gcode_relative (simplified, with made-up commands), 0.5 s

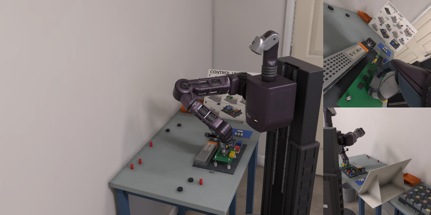R 213 -81 61, 0 -1 -100, -70 -71 0, 27, tips 13 19 104, 21 59 105, 4 59 105, -8 36 47, -18 35 42. Base. Camera 975 1242 992, -29 -86 -41, -94 34 -5

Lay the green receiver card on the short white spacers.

G91 G1 X0.5 Y0.3 Z-23.5 A0.0 B0.0 C0.0 S11.9
